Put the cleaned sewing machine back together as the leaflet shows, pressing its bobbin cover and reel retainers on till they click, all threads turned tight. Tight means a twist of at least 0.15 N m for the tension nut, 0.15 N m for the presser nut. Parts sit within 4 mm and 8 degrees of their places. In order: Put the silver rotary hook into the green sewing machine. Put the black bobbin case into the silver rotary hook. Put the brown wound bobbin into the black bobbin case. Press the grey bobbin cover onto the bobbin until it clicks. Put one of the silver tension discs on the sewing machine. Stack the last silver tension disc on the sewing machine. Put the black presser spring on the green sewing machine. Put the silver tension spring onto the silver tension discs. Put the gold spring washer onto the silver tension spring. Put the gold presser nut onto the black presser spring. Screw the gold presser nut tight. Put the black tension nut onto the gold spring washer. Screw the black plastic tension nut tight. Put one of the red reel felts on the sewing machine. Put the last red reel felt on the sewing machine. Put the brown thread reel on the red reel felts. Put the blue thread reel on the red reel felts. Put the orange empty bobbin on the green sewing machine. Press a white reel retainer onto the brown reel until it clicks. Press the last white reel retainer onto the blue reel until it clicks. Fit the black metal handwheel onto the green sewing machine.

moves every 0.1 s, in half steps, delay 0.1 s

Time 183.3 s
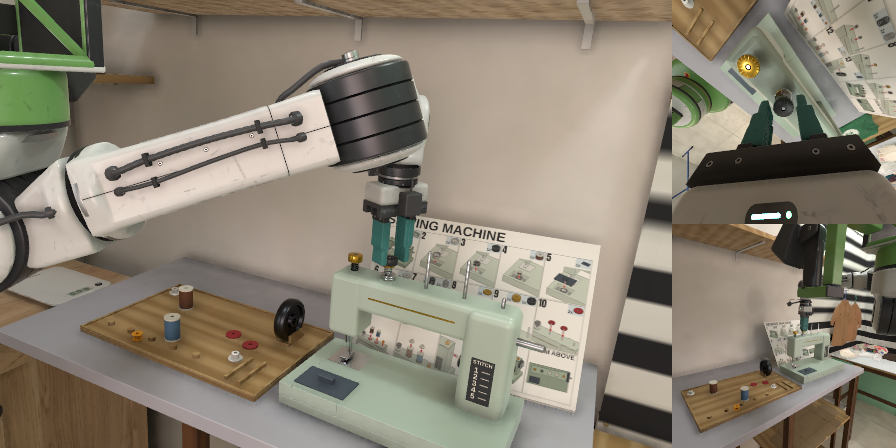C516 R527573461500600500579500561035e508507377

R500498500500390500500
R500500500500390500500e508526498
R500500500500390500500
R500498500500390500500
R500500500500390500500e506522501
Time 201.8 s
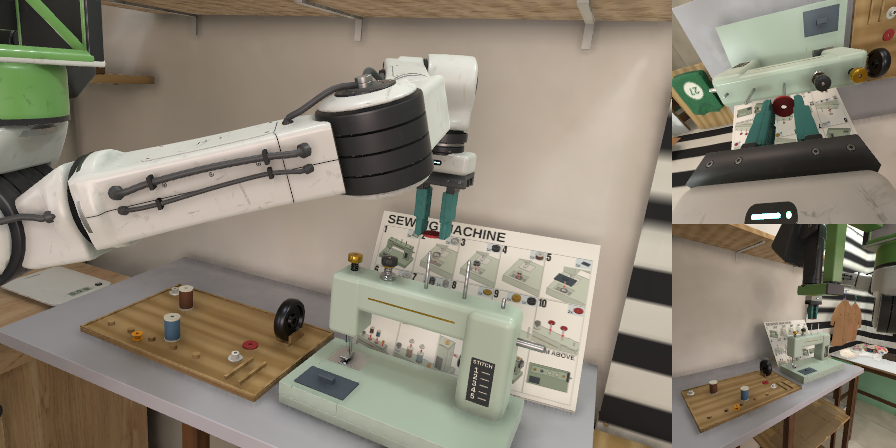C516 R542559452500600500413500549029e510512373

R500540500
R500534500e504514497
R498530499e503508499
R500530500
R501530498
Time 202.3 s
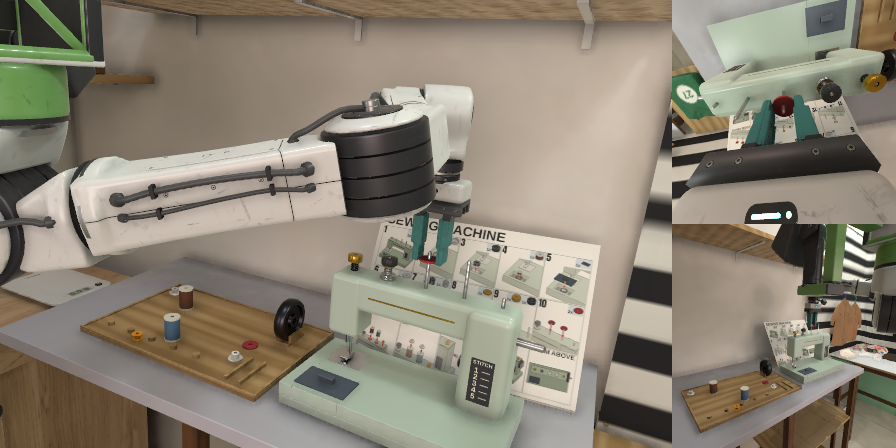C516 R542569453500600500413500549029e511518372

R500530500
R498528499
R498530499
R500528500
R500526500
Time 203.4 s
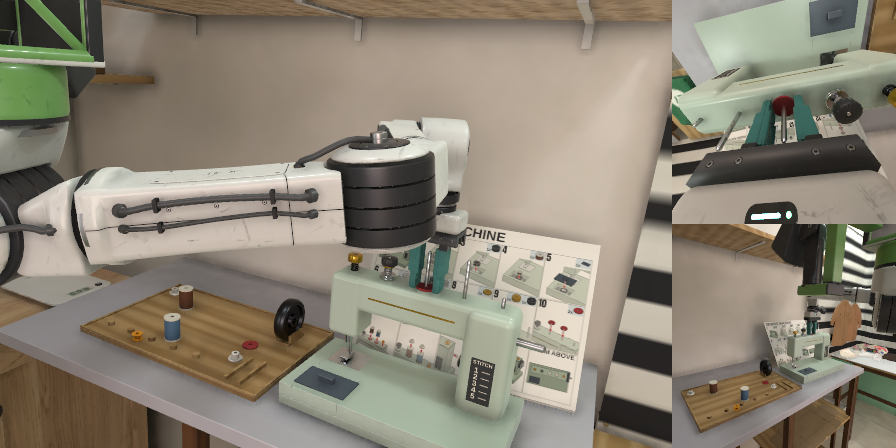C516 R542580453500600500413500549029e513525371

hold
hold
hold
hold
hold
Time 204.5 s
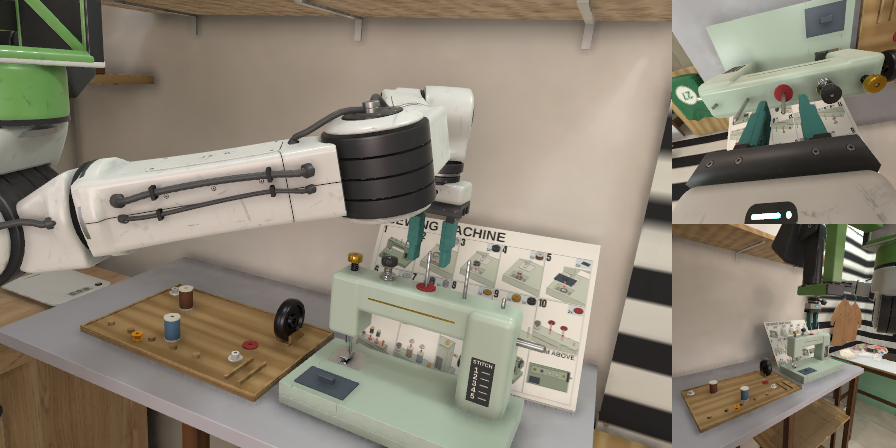C516 R541566453500600500413500549041e511518372

R425476534e494474515
R406510545500502500500e498492517
R403522545e499500522
R401528545500502500500e500502530
R400530546e499502536
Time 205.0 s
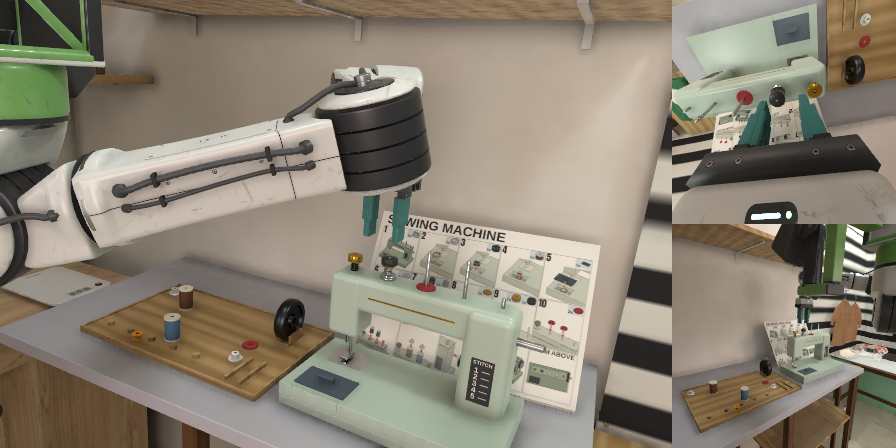C516 R521563462500600500414500550041e510512376

R401534545499502502500e499506540
R404538544e498510546
R413554539500502500500
R425572534
R435584528502502501500
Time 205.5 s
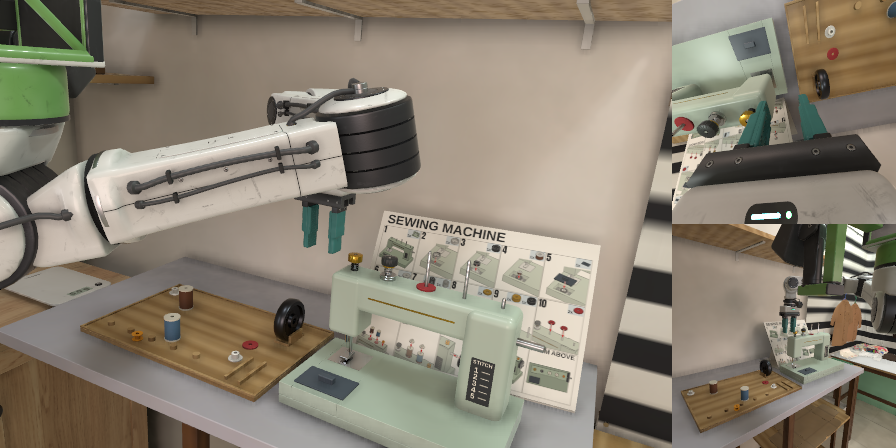C516 R496575474501600499414501552041e510514388

R440588527e501542541
R440590527500502500500
R439592529500502500500
R440592527
R441590525500502500500e488554552
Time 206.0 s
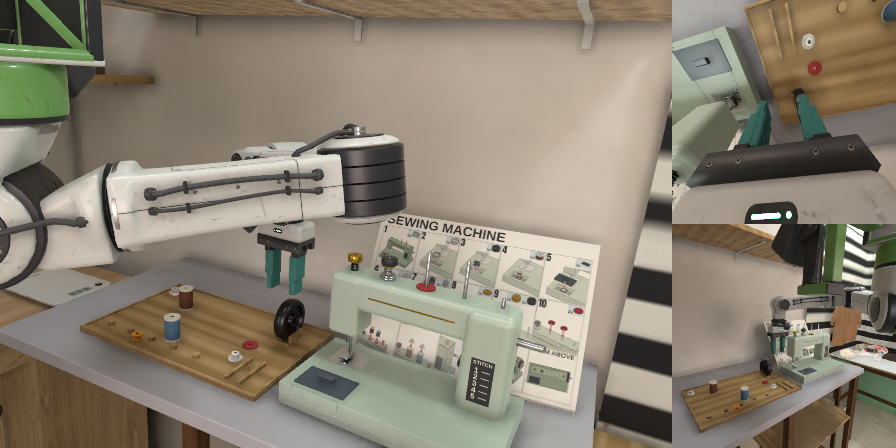C516 R480599481500600499415501553041e509527400

R443590526
R446588525
R456576519e485548537
R467554514e486530526
R485526508
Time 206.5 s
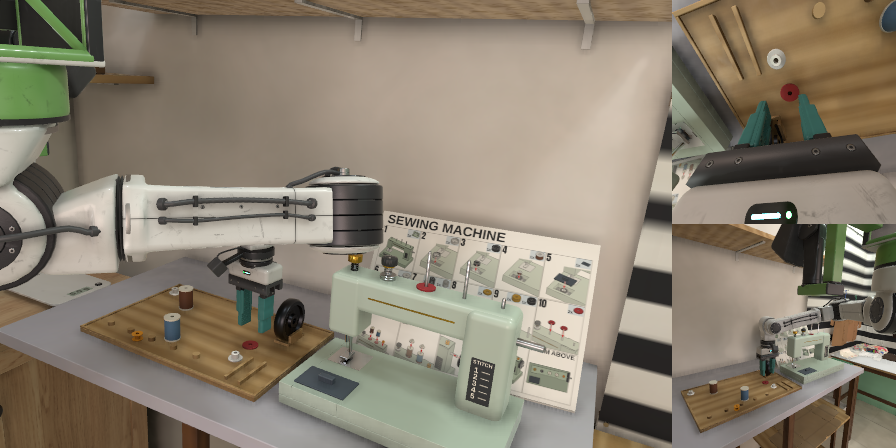C516 R467621487500600499416501554041e505541413

R495506504
hold
hold
hold
hold
R500518500502506501500
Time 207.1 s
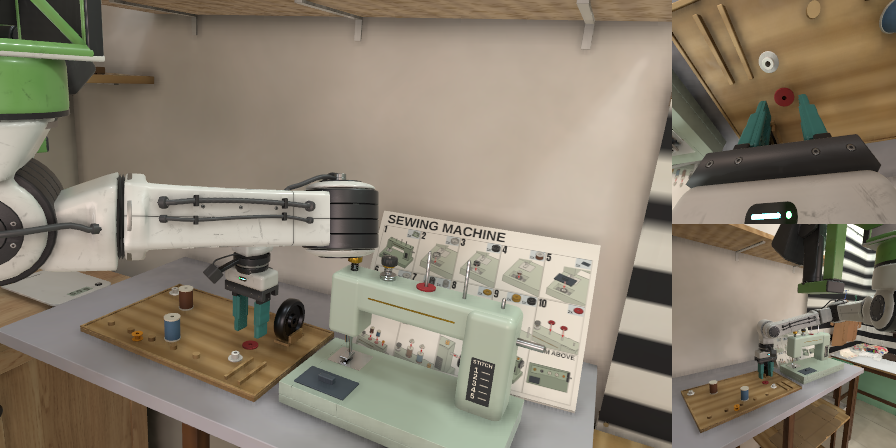C516 R465623488500600499416501554041e504543415

R500536500502512501500
R501538498
R498526499
R500514500
R500506500
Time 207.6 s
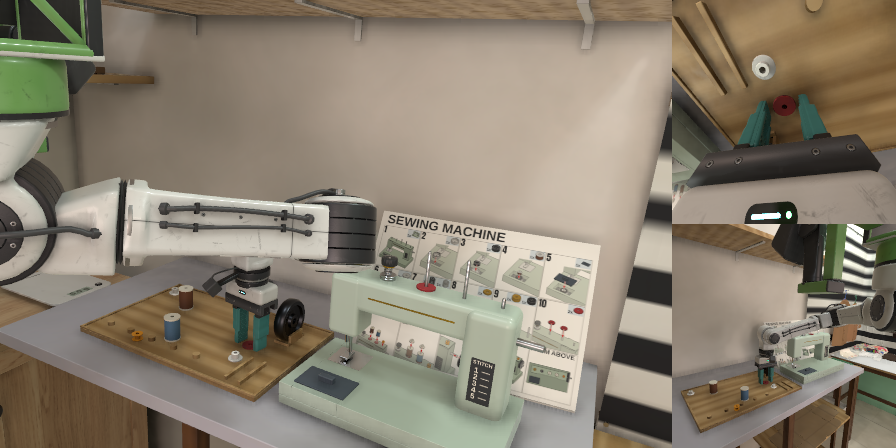C516 R465631488500600500419500558041e504548414

hold
R500500500500500500480
hold
hold
hold
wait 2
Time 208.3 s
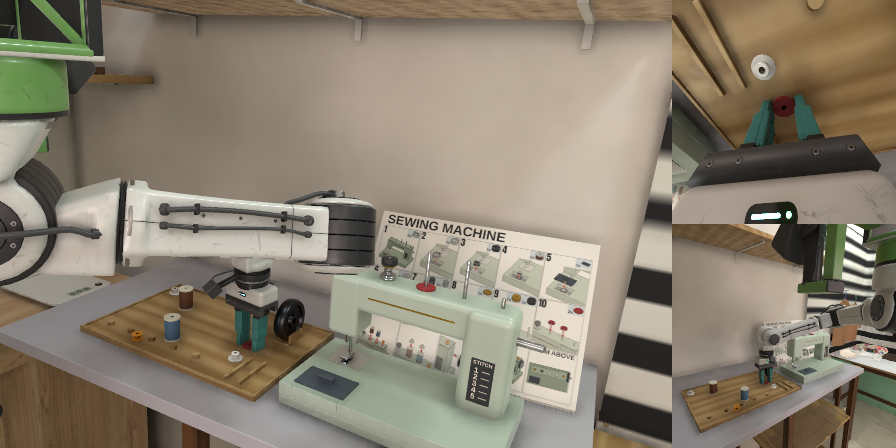C516 R465631488500600500419500558029e504549415

R498498499
hold
hold
hold
R500470500
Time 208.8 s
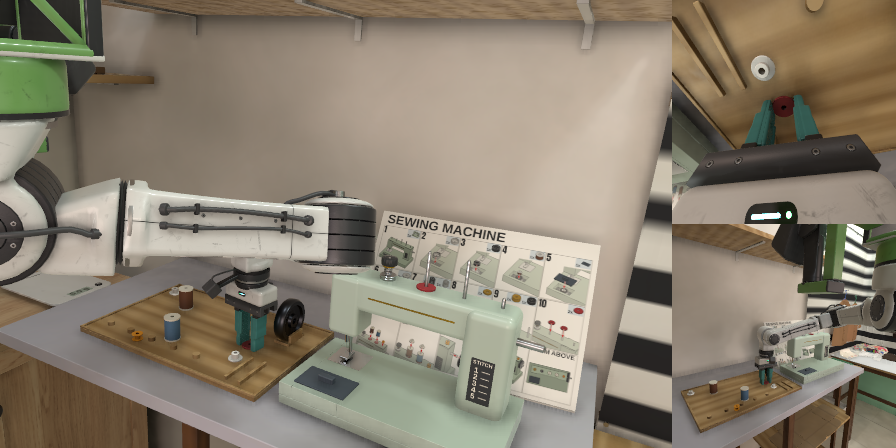C516 R465631488500600500419500558029e504549415

R503440499
R513414493
R525404488
R537402481
R549408476498498499500e515440460
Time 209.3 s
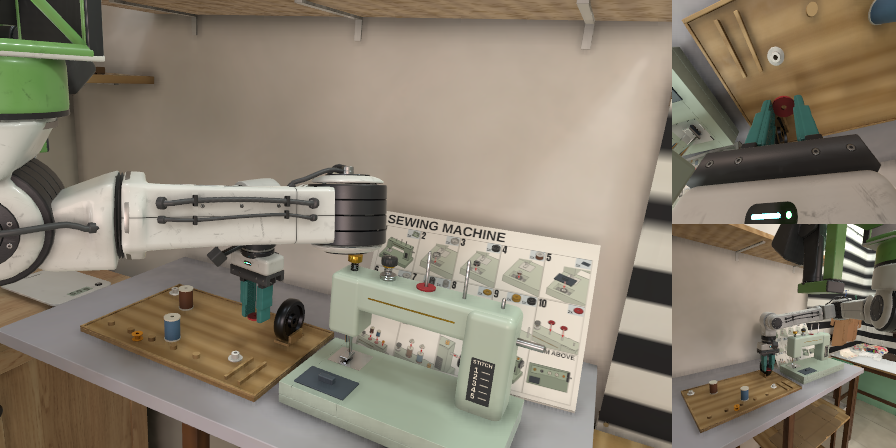C516 R469612486500600500419500558029e506540411

R555412473498496499500e513442455
R556412471e511444449
R559412470500498500500e509448450
R561416471500498500500e506452451
R562416470500496500500e503456452
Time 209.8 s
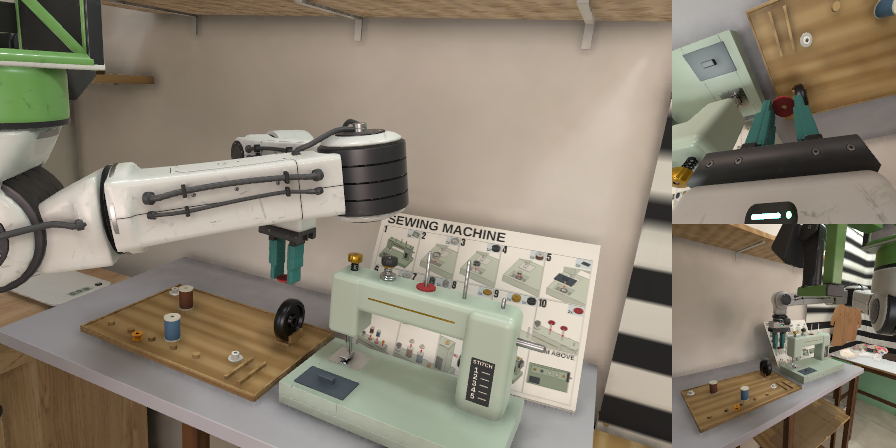C516 R484589479500600500417500556029e509525398

R563416468e500458457
R568424466497498501500e499464459
R574430465498496499500e499470459
R579438463e499476456
R584446459500498500500e499482456
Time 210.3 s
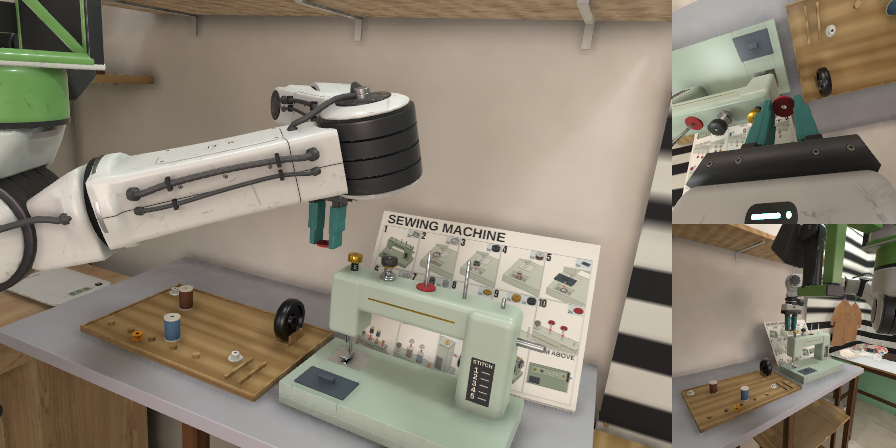C516 R502569470500600500415500553029e510515386

R589458457500498500500e500490462
R592466456500496500500e501494464
R593472454e501498469
R594474453498498499500e500498475
R595476454499498497500e500500479
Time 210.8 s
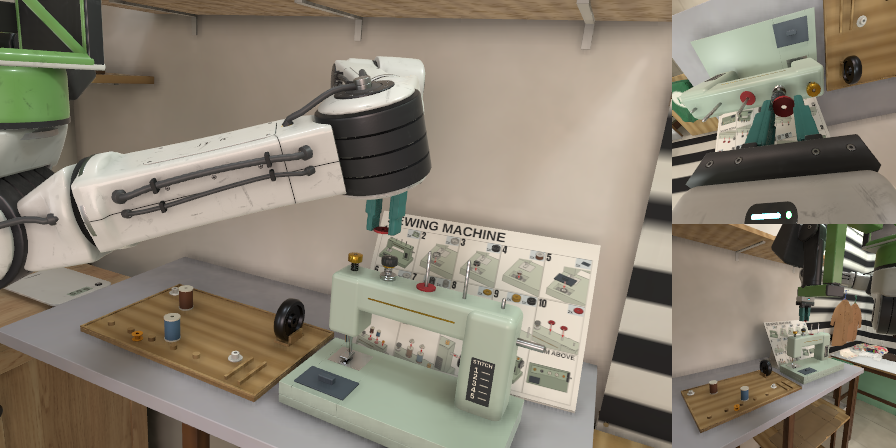C516 R525559459499600500414499551029e510513376

R595478454501496498500e500498487
R595480454
R590482455
R574486463
R553490474
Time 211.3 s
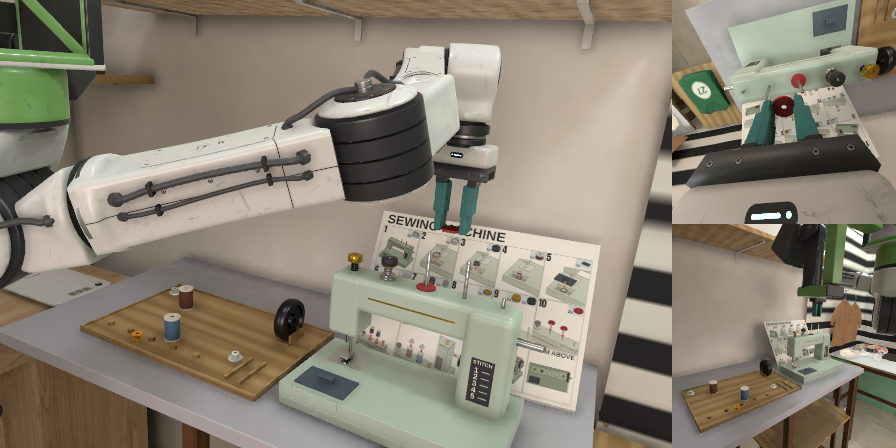C516 R550553447500600500413499550029e510513372

R527494487
R509498496498500499500
hold
hold
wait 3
R501524503e500504496
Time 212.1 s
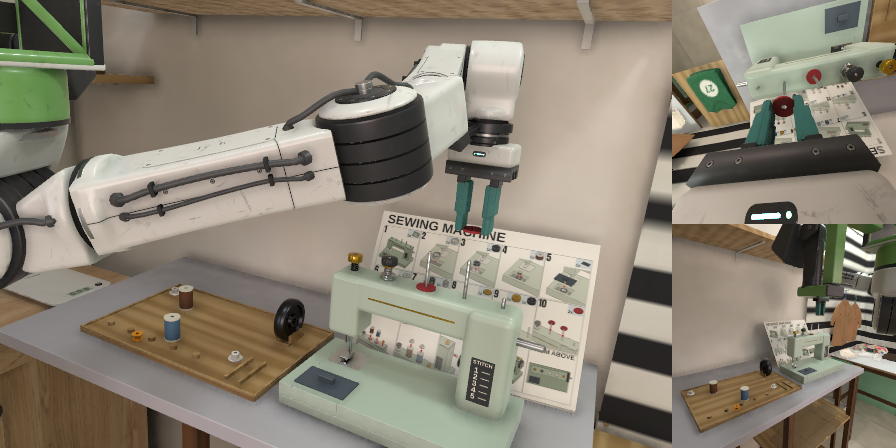C516 R555553444500600500413500550029e510514374

R501548503
R501556503
R500550500
R500540500
R500534500
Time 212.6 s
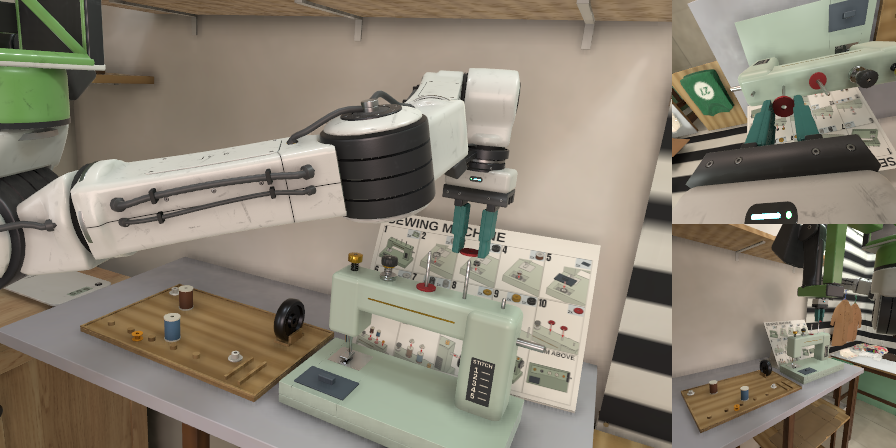C516 R555563445500600500413500550029e511518372

R501530498
R501530498
R500530500
R499530502
R500530500e499508493
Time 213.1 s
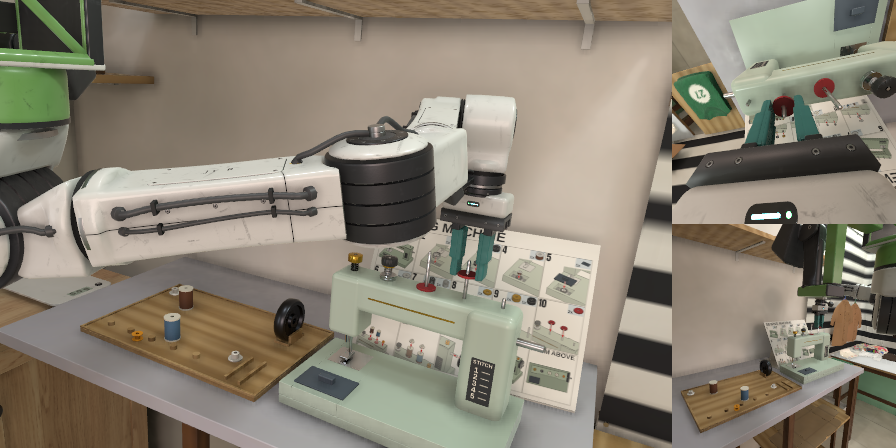C516 R556572445500600500413500550029e512524371

R498528499e499506493
R498528499
R500526500
R500516500
hold
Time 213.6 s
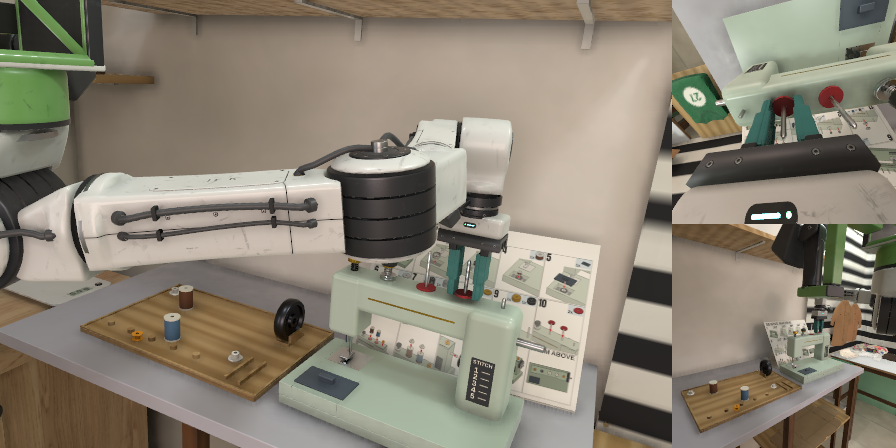C516 R556579445500600500413500550029e513527370

hold
hold
R500500500500500500512
hold
hold
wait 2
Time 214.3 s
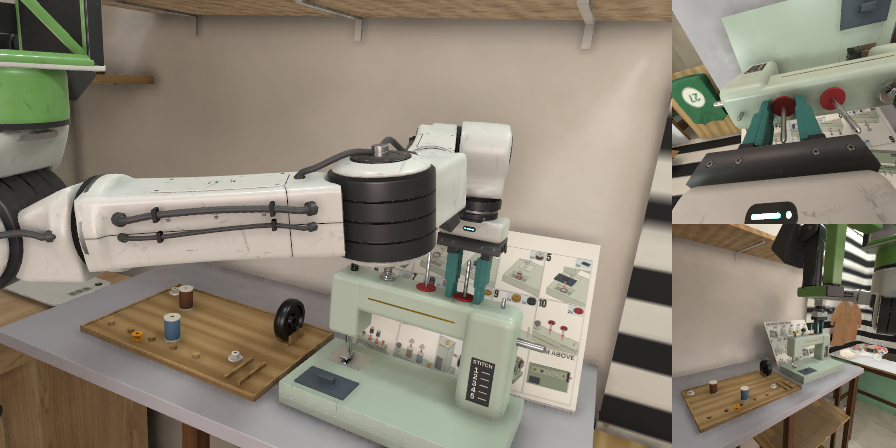C516 R556580445500600500413500550037e513527370

hold
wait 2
R500466500
R500432500
R495404502
R485402508e489444512
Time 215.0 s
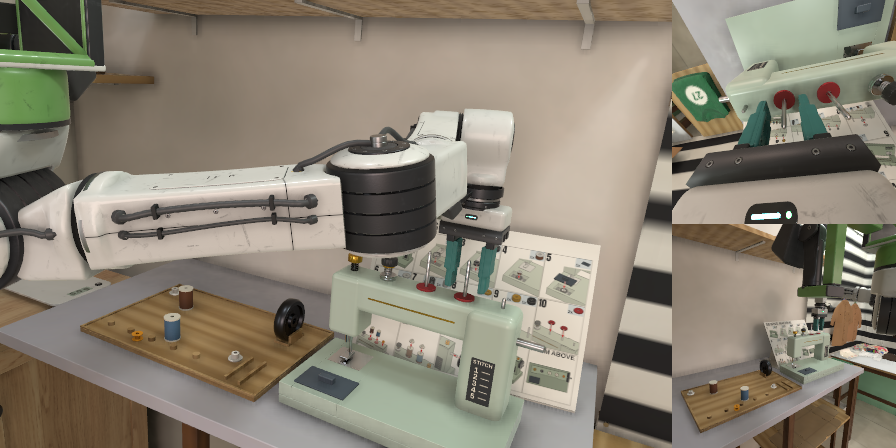C516 R556573445500600500413500550041e512524371

R454428527e491452513
R423464547e494472515
R406494561e497488519
R402508561e498494521
R403516559e499500527
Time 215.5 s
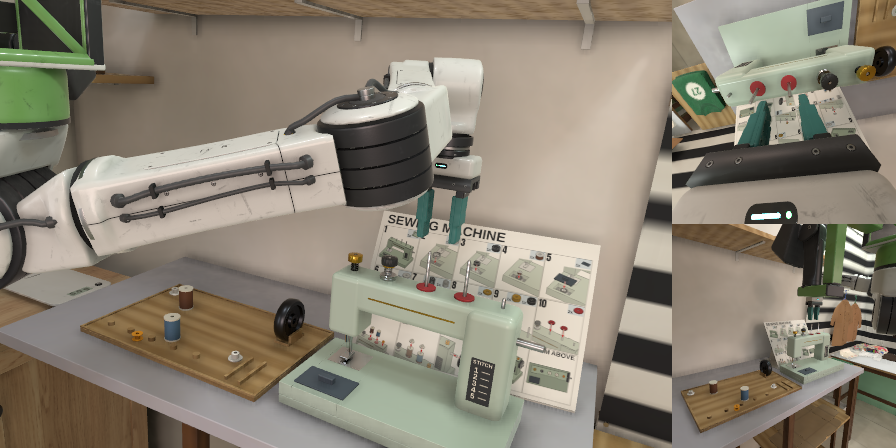C516 R541559453500600500413500550041e510515374

R403522559e499502531
R404526560e499504540
R405530558e498506546
R405532558e497510548
R405534558e495512556
